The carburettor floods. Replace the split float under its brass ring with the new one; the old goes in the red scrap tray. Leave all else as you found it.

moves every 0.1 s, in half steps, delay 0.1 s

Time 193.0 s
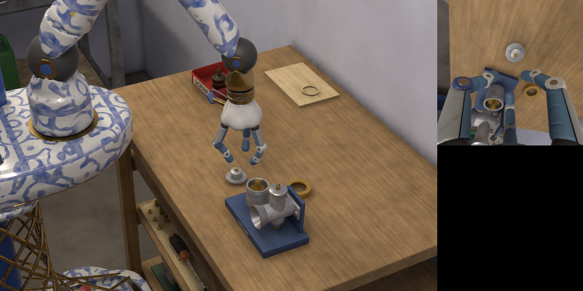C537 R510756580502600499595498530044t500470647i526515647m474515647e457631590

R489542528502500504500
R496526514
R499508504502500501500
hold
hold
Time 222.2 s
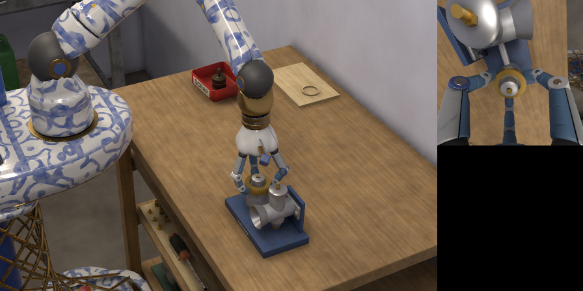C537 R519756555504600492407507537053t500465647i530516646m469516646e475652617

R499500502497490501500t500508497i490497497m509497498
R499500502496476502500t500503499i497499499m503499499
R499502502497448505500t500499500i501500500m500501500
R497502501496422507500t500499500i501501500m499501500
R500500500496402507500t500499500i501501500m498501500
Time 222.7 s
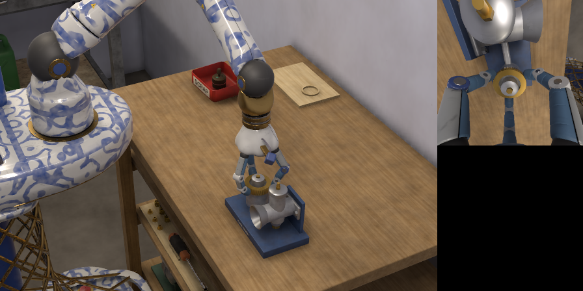C537 R519756555503600492401504510056t500463647i531517646m468516645e474649614

R500500500495392508500t500498500i502501500m498501500
R500498500495390508500t500497500i503502500m497502500
R500498500496388509500m498501500
R500498500496390509500i502501500m499501501
R500498500495390508500i501501500m499502501
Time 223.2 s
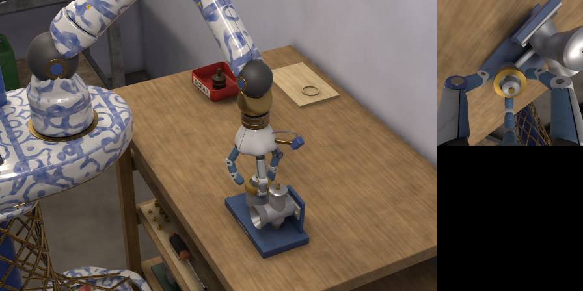C537 R519756555504600491448495415063t500460647i534519646m465518646e470643604

R500500500495390508500i501501500
R500500500495390511500m500502500
R501500498495390511500
R500498500496388509500m500501500
R500498500496388509500
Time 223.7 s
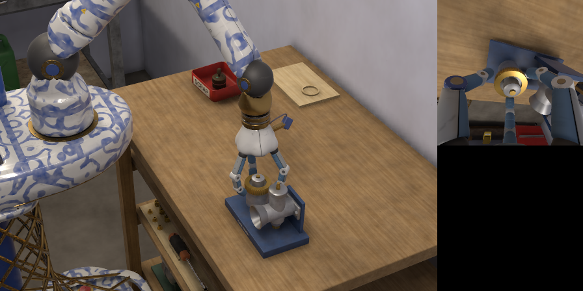C537 R519756555504600491547490412065t500459647i535520646m465520646e467639595

R501498498495390508500
R500500500495390508500
R499500502495390511500
R500500500495390511500
R501500498496390509500
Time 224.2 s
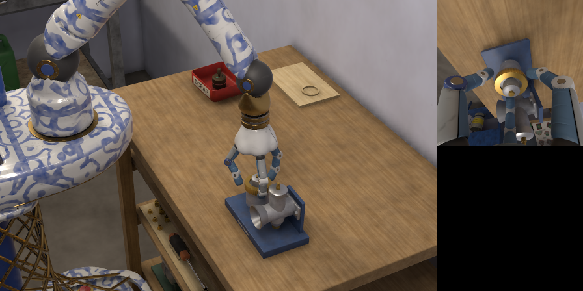C537 R519756555504600491599495487065t500459647i535520646m465520646e464637586

R500500500496390509500
R500498500496390509500
R500498500495388508500
R500500500495390508500
R498500499493390510500
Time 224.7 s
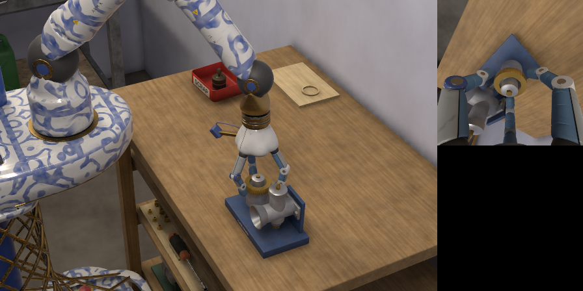C537 R519756555504600491560504580065t500459647i535520646m465520646e461636577

R500500500495394511500t500503500i498499500m502499500
R500500500497414508500t500505500i496498500m504498500
R500500500498442503500t500505500
Rt500504500i496498500m504498500
R500500500500506500500t500504499i496498499m504498499
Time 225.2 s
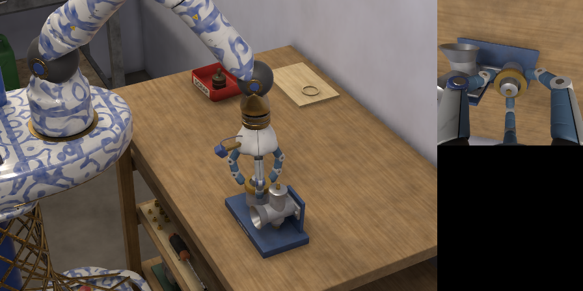C537 R519756555504600491488509599057t500464647i532518646m468519646e460636572

R500500500502540497500t500512496i486492495m515491495
R500500500503570495500t500520493i476487490m524485490
R499500502504596493500t500520493i476487490m524485490
R500498500505610492500t500518494i478488492m522486491
R500498500505618489500t500516495i481490493m520487492
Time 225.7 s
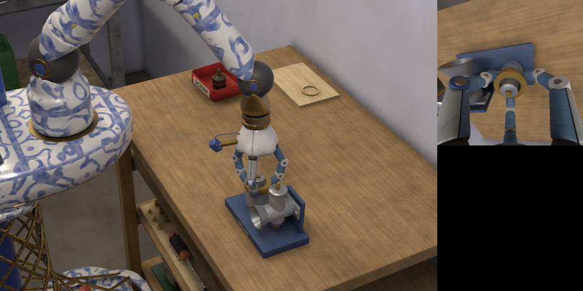C537 R519756555503600491545506589052t500467646i529517645m470518646e462636577

R500498500505618489500t500514496i482491494m518488493
R500500500505616489500t500513496i483491494m516488493
R500500500505618489500t500511497i485492495m516488494
R500500500503618488500m515489494
R501500498503616488500t500510497i485492495m514489494
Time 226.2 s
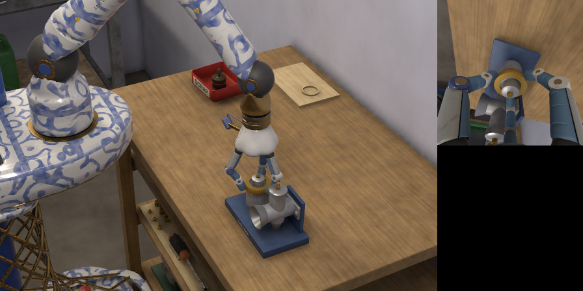C537 R519756555503600492600497500053t500467646i530517646m470519647e465637586

R501498498504618486500i486493495m514488494
R499498497504618486500t500509497
R499500497503618488500t500510498i484493495m515488494
R498500499503618488500t500512497i483492494m516487493
R498500499503618488500i481492493m517487493
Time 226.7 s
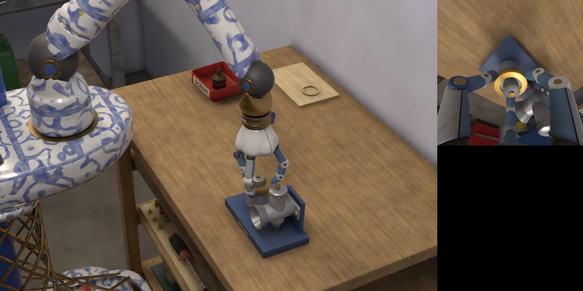C537 R519756556503600492544491410053t500467645i530517646m470519646e468639596

R498500499505616489500m516487493
R498500499504618491500i482492493
R497500498502618489500m515487494
R497500501502618489500e512522548
R497500501504614491500
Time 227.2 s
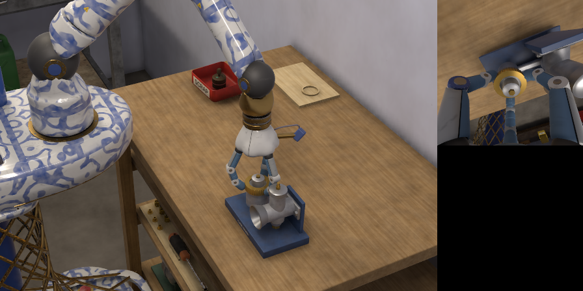C537 R519756555504600492439496421053t500466646i530517646m471517646e471644606

R497500501504606491500i483493494m514489495
R497500501501594491500
R500502500500580493500t500513496i481498494m510486495
R499502502502568494500m511488496
R499500502502558494500i483498495m510488496
